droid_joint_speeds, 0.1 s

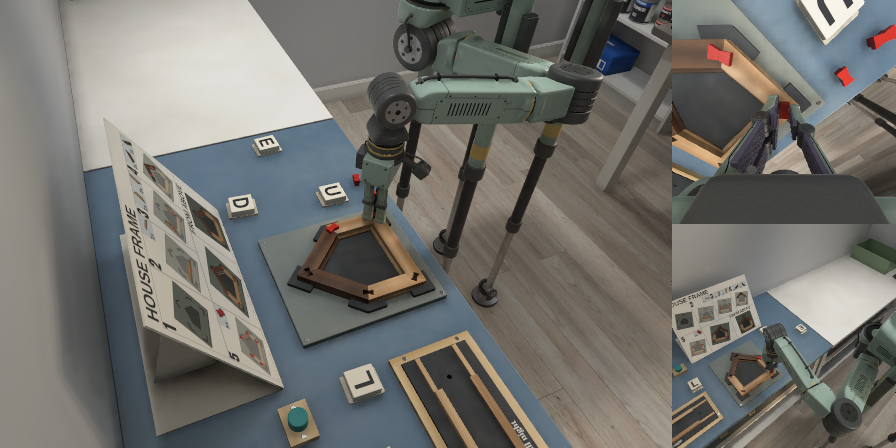R joints -110 96 79 121 -101 -96 35, 497 307 54, 1 0 -100, -74 -68 -1, 13. Torso joints 592. Base. Camera 895 918 755, -32 -62 -72, -91 42 4

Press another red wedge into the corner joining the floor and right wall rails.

[0.00, 0.00, -0.01, 0.00, -0.01, -0.01, 0.00, 0.79, 0.000, 0.000, 0.000, 0.00]
